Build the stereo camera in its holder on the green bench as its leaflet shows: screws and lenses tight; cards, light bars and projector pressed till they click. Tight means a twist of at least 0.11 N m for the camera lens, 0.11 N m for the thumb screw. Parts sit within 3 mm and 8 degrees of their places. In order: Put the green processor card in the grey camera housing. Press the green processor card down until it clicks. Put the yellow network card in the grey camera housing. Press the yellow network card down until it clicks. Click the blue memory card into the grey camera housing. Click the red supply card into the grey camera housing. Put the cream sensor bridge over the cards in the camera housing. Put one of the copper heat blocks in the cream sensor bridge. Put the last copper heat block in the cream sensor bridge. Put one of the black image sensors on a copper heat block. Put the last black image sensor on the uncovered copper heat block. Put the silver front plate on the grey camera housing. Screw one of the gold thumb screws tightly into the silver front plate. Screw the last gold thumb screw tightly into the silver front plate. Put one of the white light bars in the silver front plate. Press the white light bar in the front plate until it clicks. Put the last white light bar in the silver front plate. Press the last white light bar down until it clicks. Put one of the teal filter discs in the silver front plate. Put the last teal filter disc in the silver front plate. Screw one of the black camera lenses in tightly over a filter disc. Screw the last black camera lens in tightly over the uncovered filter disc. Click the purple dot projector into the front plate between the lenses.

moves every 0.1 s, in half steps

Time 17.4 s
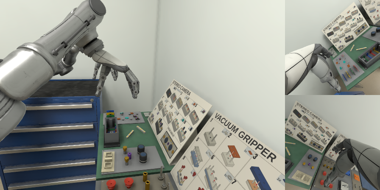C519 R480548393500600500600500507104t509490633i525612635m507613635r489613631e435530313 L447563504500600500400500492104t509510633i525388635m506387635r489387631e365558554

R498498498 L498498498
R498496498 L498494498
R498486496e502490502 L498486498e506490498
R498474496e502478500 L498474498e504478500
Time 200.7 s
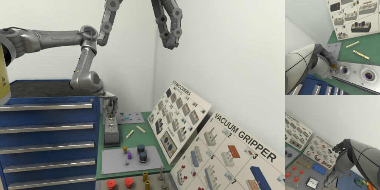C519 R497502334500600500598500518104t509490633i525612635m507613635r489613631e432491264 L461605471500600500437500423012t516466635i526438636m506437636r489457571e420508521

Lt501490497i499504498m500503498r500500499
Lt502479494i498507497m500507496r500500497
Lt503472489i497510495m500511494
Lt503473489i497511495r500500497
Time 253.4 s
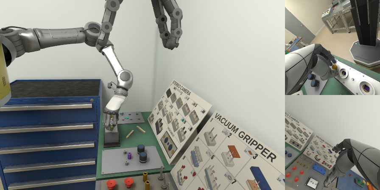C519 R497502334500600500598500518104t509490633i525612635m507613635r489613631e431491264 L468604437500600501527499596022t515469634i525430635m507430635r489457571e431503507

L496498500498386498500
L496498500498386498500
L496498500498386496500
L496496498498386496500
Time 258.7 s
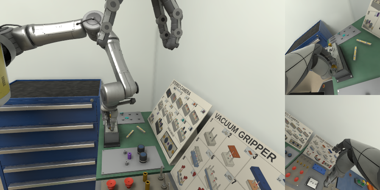C519 R497503334500600500598500518104t509490633i525612635m507613635r489613631e432491264 L468605437500600500528500404008t516463633i525439635m506439635r489453560e447493462

L498498500500538500500t500476490
Lt500476490
Lt500476490
Lt500476491
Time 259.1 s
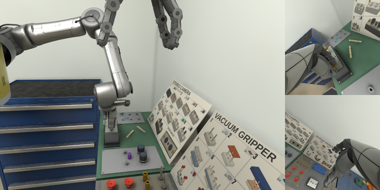C519 R498502334500600500598500518104t509490633i525612635m507613635r489613631e432491264 L468605437500600501511501401008t516463633i525439635m506439635r489453560e446491461

Lt500482494i499508497m500510495
Lt500494498i500503499m500503498
Lt500501500i500499500m500499500
hold
Li499499500
Lt500501500m500499500
Lt500503500i500497500m500497500
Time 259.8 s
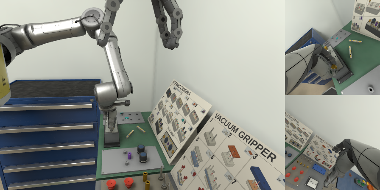C519 R498502334500600500598500518104t509490633i525612635m507613635r489613631e432491264 L468605437500600500512500401013t516466633i525436635m506436635r489453560e447491461

Lt499504500i500496500m500496500
L496498502t500502500
Li500498500m500497500r500502503
L496498502500496500500i500498500m501497500r500503507
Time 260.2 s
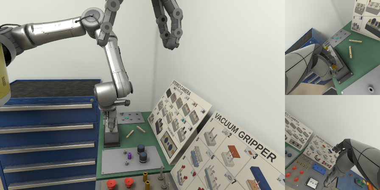C519 R498503334500600500598500518104t509490633i525612635m507613635r489613631e432491264 L468605437500600500512500401019t516468633i525432635m506433635r489454561e446491461

L498498502500474500500t500500501i501498500r500503507e502510500
L498498502500448498500r500501506
L498496502500420498500r500500504
L498496504498398500500
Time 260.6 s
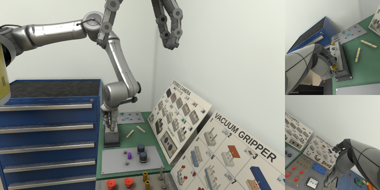C519 R498503334500600500598500518104t509490633i525612635m507613635r489613631e432491264 L468605436501600501554500416021t515468634i526431635m507431635r489456570e447495463

L498496504498388500500r500500502
L498498504498386500500
L496498504498388500500e490534564
L496498502498388500500
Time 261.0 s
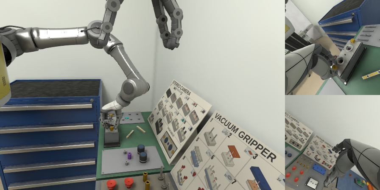C519 R498502334500600500598500518104t509490633i525612635m507613635r489613631e432491264 L468604437500600501599500483022t515468634i526430635m507430635r489456571e446503475

L496498502498386498500
L496498504498386498500
L498498504496386498500e459504594
L496500504496386498500
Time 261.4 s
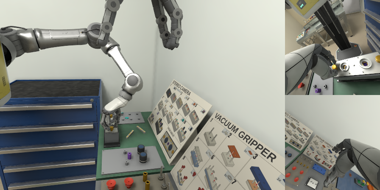C519 R498503334500600500598500518104t509490633i525612635m507613635r489613631e432491264 L468604437501600502584499554022t515468634i526430635m507430635r489456571e440504493

L496498502496386498500
L496496500496386498500
L496498500496386498500
L496498502498386498500
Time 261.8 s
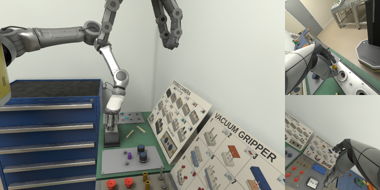C519 R497502334500600500598500518104t509490633i525612635m507613635r489613631e431491264 L468605437500600501506499600022t515468634i526430635m507430635r489456571e429502510

L496498502498386498500
L496496498498386496500
L496496496498388496500
L496496496498386496500e511488484
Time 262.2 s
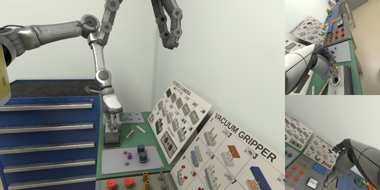C519 R497502334500600500598500518104t509490633i525612635m507613635r489613631e432491264 L468604436500600500430500571022t515468634i526430635m507430635r489456571e425494513

L496498500500386496500e514532493
L494500504502388498500e520562495
L492502504502388500500
L494502502502386500500e556544434
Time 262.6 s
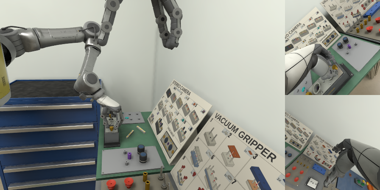C519 R497502334500600500598500518104t509490633i525612635m507613635r489613631e432491264 L468604437499600499400499506022t515469634i526430635m507430635r489456571e429502511

L496504498504386498500
L496502496504390498500e557532414
L496502498504408500500
L496500500504432500500t500498500i500501500m500502500
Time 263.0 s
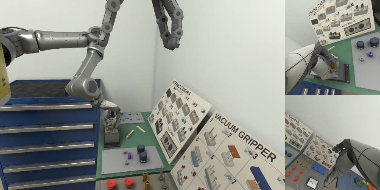C519 R498503333500600500598500518104t509490633i525612635m507613635r489613631e432491264 L468605437500600499429499430022t515468634i526430635m507431635r489456571e439509496

L496498500504462500500t501494500i500504500m500505500
hold
L496498502502498500500t501495500i500504500m500506499
Lt500500499i500504500m500506499
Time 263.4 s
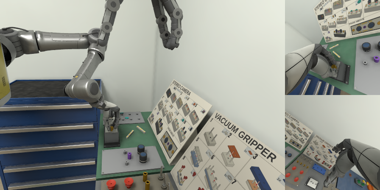C519 R497502334500600500598500518104t509490633i525612635m507613635r489613631e432491264 L468605436500600500437500422013t516465635i526435635m507435635r489456571e441511492

Li500504500m500505500
Li500504500m499500499
Li500505500m499499499
Li500503500
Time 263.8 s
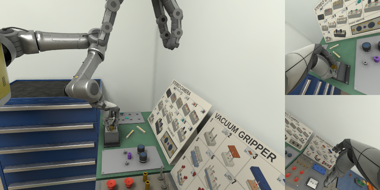C519 R498503334500600500598500518104t509490633i525612635m507613635r489613631e432491264 L468605437500600500437501423012t516466634i526439636m506436635r489456571e441511492

Lt501490497i499503498m500507498r500500499
Lt502481494i498507496m500511496r500500497
Lt501484495m500509497
L496498502500504500500t501482494i498509497m499509496r500500497
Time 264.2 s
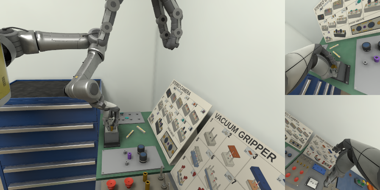C519 R498502334500600500598500518104t509490633i525612635m507613635r489613631e432491264 L468605437500600500437501423009t516464633i526439635m507438635r489456569e441511492

L496498502500526500500t501482494r500500497e494486510
L498498502500554500500t501483494r500500497
L498498502500584500500t501480493i497510496m500511495r500500497
L498498502498606500500t502477492i497511496m500512495r500499497e453476578
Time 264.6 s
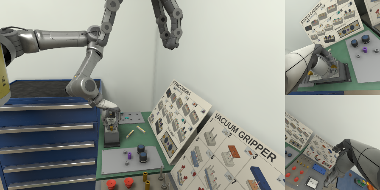C519 R497503334500600500598500518104t509490633i525612635m507613635r489613631e432491264 L468605436500600501413500450008t516463633i526440635m506438635r489456565e438508498

L496498504498616500500t502475490i497512495m500513494r500499497e443470582
L496498504498618498500t502474490r500499497e441470574
L496498502498618498500t502475490
L498498504498618500500t502475490r500499498
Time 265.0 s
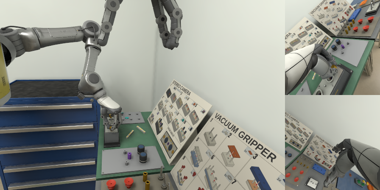C519 R497502334500600500598500518104t509490633i525612635m507613635r489613631e432491264 L467605436501600501409500542008t516463634i525440635m507438635r489455561e426501513

L498498504498618500500t502475490r500498499
L498498504498618500500t502475490
L498498504500618500500t502475490
L500498504500618502500t502475490i498511495e533500463
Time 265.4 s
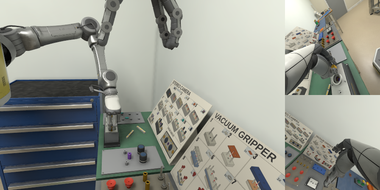C519 R498502334500600500598500518104t509490633i525612635m507613635r489613631e432491264 L467605436502600501474500596008t516463634i525440635m507438635r489453560e424497514

L500498504500618502500t502475490
L498498504500618502500t502475490
L500498502500616502500t501476491m498514493
L500498502502616502500t501476491e559528414
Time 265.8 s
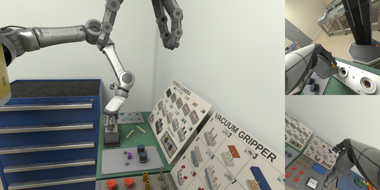C519 R498502334500600500598500518104t509490633i525612635m507613635r489613631e432491264 L467605437501600499556500583007t517462633i526440635m506438635r489453560e434500503

L500498500502618500500t501476491m499514493
L500498500502618500500t501476490
L498498500504618500500t501476490e543520406
L498498500504618500500t501476490
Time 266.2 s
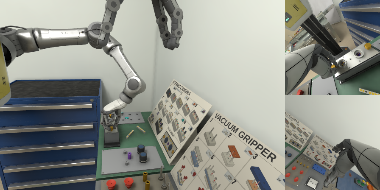C519 R498503334500600500598500518104t509490633i525612635m507613635r489613631e431491264 L468605437501600499599499512007t517462633i526441634m505438635r489453560e443504485

L498498500504618500500t501476490
L498498500504614500500t501476490i497510496
L498498500504596500500t501476490
L498498500502574500500t501476490
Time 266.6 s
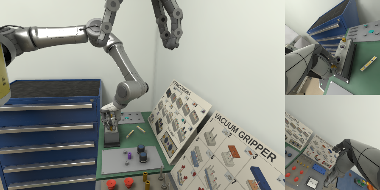C519 R498503334500600500598500518104t509490633i525612635m507613635r489613631e432491264 L468605437501600500580499440007t516462633i526440635m505438635r489453560e447501470

L496498500502554500500t500476490
L496498500502544500500t500476490
L496498502502546500500t500476490
L496498502500554500500t500476490e499476472
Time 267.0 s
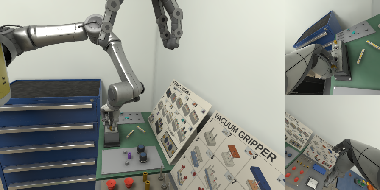C519 R498503334500600500598500518104t509490633i525612635m507613635r489613631e432491264 L468606437500600500554500416007t516463633i526440635m505439635r489453560e447497465

L496498502500560500500t500476490
L496498500502560500500t500476490
L496498502502550500500t500476490
L496498502500538500500t500477490
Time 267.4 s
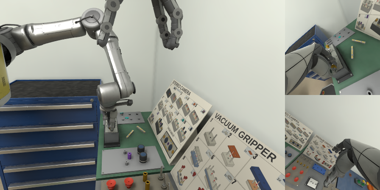C519 R498503334500600500598500518104t509490633i525612635m507613635r489613631e432491264 L468606437500600500518500402007t516462633i526440635m505439635r489453560e447492460

L496498502500522500500t499476490
Lt499477491
Lt499477491
Lt499477491
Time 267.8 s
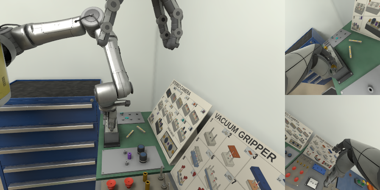C519 R498503334500600500598500518104t509490633i525612635m507613635r489613631e432491264 L468606437500600500512500401007t517462633i526440635m505439635r489453560e446491459

Lt499482494i498509497m500510495
Lt499494498i499503499m500504498
Lt500501500i500499500m500499500
hold
Li500499500m500499500
Lt500500499i500499500m500499500
Lt500502500i500497500m500497500
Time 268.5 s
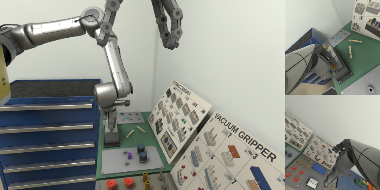C519 R498502334500600500598500518104t509490633i525612635m507613635r489613631e432491264 L468605437500600501512501401011t516465634i526438635m505437635r489453560e446490459

Lt499504500i500496500m500495500
Lm500496500
Lt500501500i500496500m500497500r500501503
L498498502500496500500m501498500r500501505
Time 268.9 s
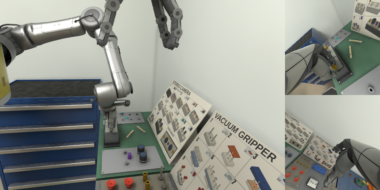C519 R498502334500600500598500518104t509490633i525612635m507613635r489613631e432491264 L468605437500600501512501401020t515469633i526433635m505432635r489453561e446491459

L498496502500478500500r500501506
L498494502500454498500r500502505
L498494502498428498500
L498496502498408500500t500500501r500501503
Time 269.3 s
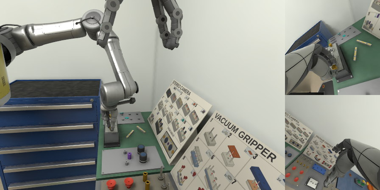C519 R498502334500600500598500518104t509490633i525612635m507613635r489613631e432491264 L468605437501600501542500409021t516468633i526431635m506431635r489456568e447494463

L498496502498398500500m501500501r500501503
L498498502498398500500i500499501e500540544
L496500504498398500500
L496500502498398500500r500500501
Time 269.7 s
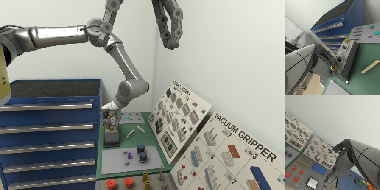C519 R498503334500600500598500518104t509490633i525612635m507613635r489613631e432491264 L468604437501600501593500462021t515468634i526430636m507431636r489457571e447501473

L496498502498398500500
L498498504498398498500e477518577
L498500504498396498500
L496502502498400498500
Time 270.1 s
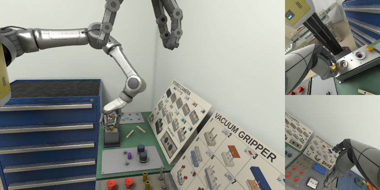C519 R498503334500600500598500518104t509490633i525612635m507613635r489613631e432491264 L468604437501600502593499536021t515468634i526430636m507431636r489457571e442505488

L496504502496416500500e468504567
L496502502496436500500
L496504502498464498500
L496506500498488498500t500498500i500504499m500503499
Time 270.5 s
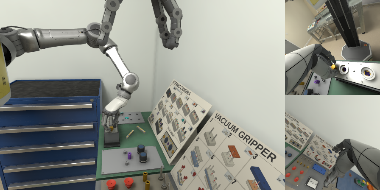C519 R497502334500600500598500518104t509490633i525612635m507613635r489613631e431491263 L467606437500600501567499575021t515468634i526430636m507431636r489457571e437504499

L498504500t501495500i500507499m500506499
hold
Lt501495500i500504500m500504500
Lt500499500i499500500m500499500
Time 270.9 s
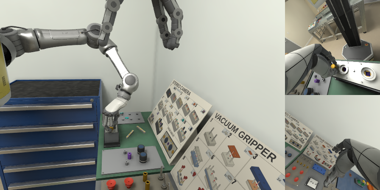C519 R498502334500600500598500518104t509490633i525612635m507613635r489613631e431491264 L467606437500600500566499575012t516464635i526436635m507435635r489457571e436505500

Lt501490497i499504499m500504498r500500499
Lt502479492i498509496m499509495r500500497
Lt503472488i498513495m499513494
Lt503474489r500500497
Lt502474489i498513495r500500497
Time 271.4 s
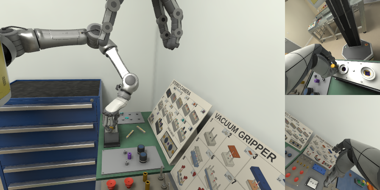C519 R498503334500600500598500518104t509490633i525612635m507613635r489613631e431491264 L468606437500600500566499575008t517462634i526438635m506437634r489457568e436505500

Lt502475489m500513494r500500497
Lt502474489r500500497
Lt502474490i497511496r500499497
L496498502500510500500t502474490r500499497
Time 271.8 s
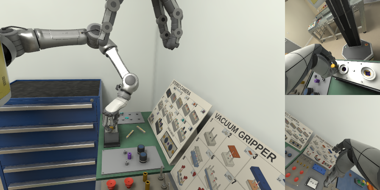C519 R498502334500600500598500518104t509490633i525612635m507613635r489613631e431491263 L468606437500600500566499575008t517462634i526439635m507437634r489456565e436505500

L496498502500522500500t502474489r500499497
L498498500500536500500t502474489
L498498500500544500500t502474489r500499498
L496498500500548500500t502474489i497512495m499512495
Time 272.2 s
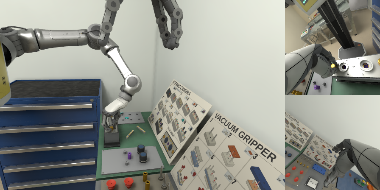C519 R498503334500600500598500518104t509490633i525612635m507613635r489613631e431491263 L468606437500600500582500558008t517462634i526438635m507437634r489455561e439506495

L496498502502550500500t502474489r499498499
L496498502502550500500t502474489
L496498500500548500500t502474489
L496498502500540500500t502474489
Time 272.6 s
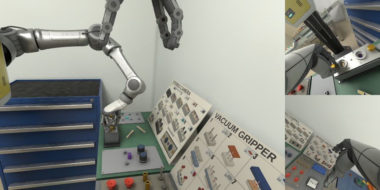C519 R498503334500600500598500518104t509490633i525612635m507613635r489613631e431491263 L468606437500600500597500526008t517462634i525437635m507438634r488453560e443506487

L496498502502532500500t502474489m499511495
L496498502502518500500t502474489
Lt502474489m500510495
Lt501475490i498513495
Lt501475490
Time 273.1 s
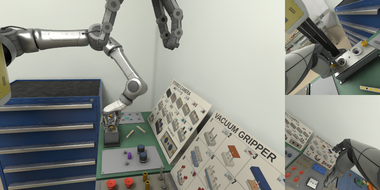C519 R498503334500600500598500518104t509490633i525612635m507613635r489613631e432491264 L468606437500600501599500513007t517461634i525437635m506438634r488453560e444506483

Lt501475490
Lt501475489
Lt501475489
Lt501475490
Lt500481493i498510496m500508496
Lt500493498i499503499m500503499
Lt500501500i500499500m500499500
hold
Li500499500m500499500
Lt500499500i500499500m500499500
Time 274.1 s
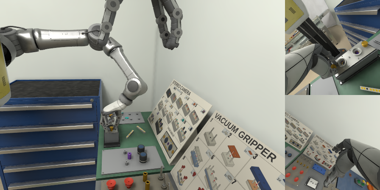C519 R497502334500600500598500518104t509490633i525612635m507613635r489613631e431491264 L467606437500600501599500512012t516465634i525436635m506436635r488453560e444506483

Lt500501500i500497500m500497500
Lt499505499i500495500m501493500r500501503
Lt499506499i500495500m501493500r501503507
Lt499504500m501496500r501503507
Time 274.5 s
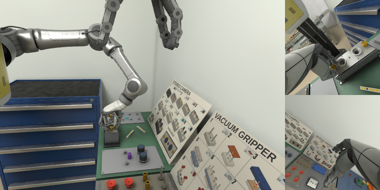C519 R498502334500600500598500518104t509490633i525612635m507613635r489613631e432491264 L467606437500600501599500512022t515469633i525431635m506430635r489455563e444506483

Lr500502507
Lt500499501
Lr500500503
hold
Lm500500501
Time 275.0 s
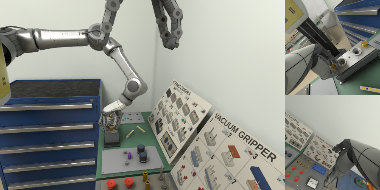C519 R498502334500600500598500518104t509490633i525612635m507613635r489613631e432491264 L468606437500600501599500512023t515469634i525430635m507429635r489457571e444506483

L498494502
L498478502
L498464502
L496472502
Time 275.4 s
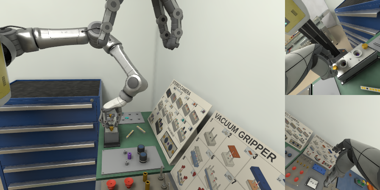C519 R498502334500600500598500518104t509490633i525612635m507613635r489613631e432491264 L468602437500600501599500512023t515469634i525430635m507429636r489456571e444503484

hold
hold
hold
hold
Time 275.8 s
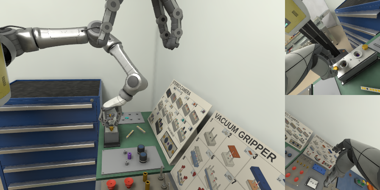C519 R498503334500600500598500518104t509490633i525612635m507613635r489613631e432491264 L468601437500600501599500512023t515469634i525430635m507429636r489456571e443502484

hold
Lt499505501i500493502m500504497
Lt497517502i498480503m499517484
Lt495530501i497467501m499525464
Lt495533498i494469498m499518458
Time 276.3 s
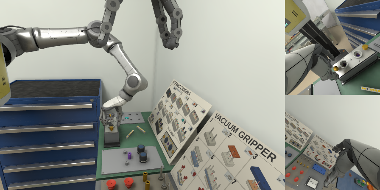C519 R498502334500600500598500518104t509490633i525612635m507613635r489613631e432491264 L467601437500600501599500512042t512486637i524408638m506448616r489456571e443502484

Lt497524496i494479496m501506468
Li494491497m501500484
Li497497499m501500494
Lm500499495
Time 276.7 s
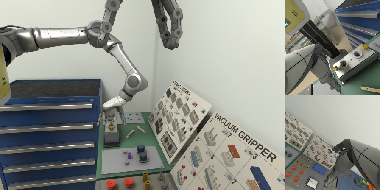C519 R498502334500600500598500518104t509490633i525612635m507613635r489613631e432491264 L468601437500600501599500512072t509510633i517388634m507454584r489456571e443502484

hold
L498496502500502500500t501495501i500501501m500499498
L506488508500506500500t501493501i500504501
L517482519500512500500i500504501
